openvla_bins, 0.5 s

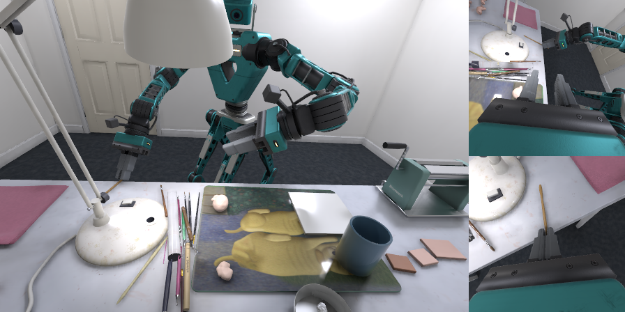R -328 58 620, -21 96 -18, -97 -18 16, 5. L -6 -31 486, -87 25 42, 14 -70 70, 35. Camera 394, 8 -87 -49

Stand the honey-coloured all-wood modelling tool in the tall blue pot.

144 91 107 117 103 117 15 128 127 129 126 133 136 94
